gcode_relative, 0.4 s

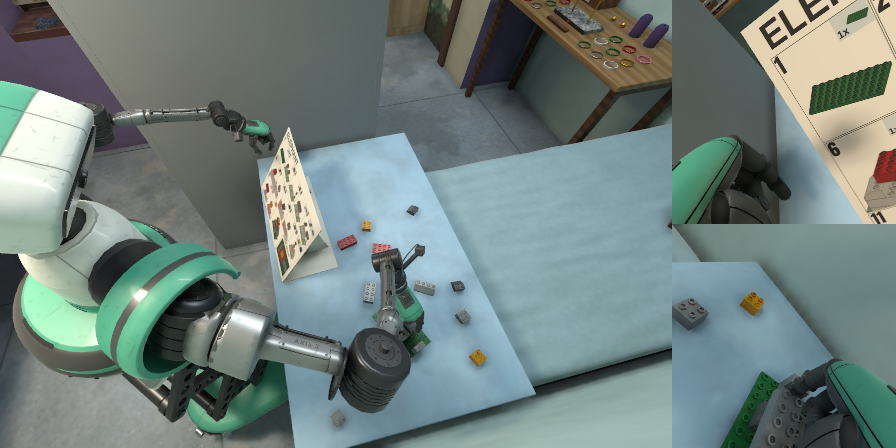R 351 -503 789, -1 1 -100, -40 -91 0, 64, tips 15 -7 124, 15 99 126, 6 45 63, -11 43 56, -22 42 51. L 606 200 868, 0 0 -100, -88 47 0, 14, tips 15 -27 124, 15 -67 125, 7 -43 74, -10 -40 66, -21 -39 60. Base. Camera 39 -489 1697, 44 30 -85, 53 -85 -3

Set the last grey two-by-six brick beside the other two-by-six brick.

T1 G91 G1 X-2.2 Y2.6 Z-14.1 A0.0 B0.0 C0.0 S48.8
T2 G91 G1 X0.0 Y0.0 Z0.0 A0.0 B0.0 C0.0 S13.6
